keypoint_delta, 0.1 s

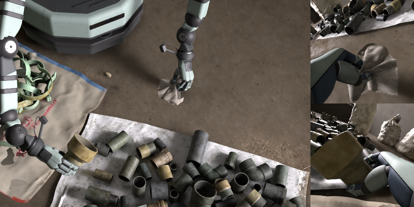R -180 1515 639, 59 80 13, 57 -30 -76, 61, tips 13 5 105, 17 78 105, 3 78 105, -10 71 102. L 190 1536 970, -33 93 -18, -48 -1 87, 11, tips 13 -25 105, 18 -47 106, 4 -49 106, -10 -49 102. Camera 1555, 6 86 50, 100 -7 0

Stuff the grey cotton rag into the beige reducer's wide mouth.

R499502506512492491495501513t502529496i499482499m500489499r500500500 L500500500505500491495500509t500494500i500508499m500506500r500505500
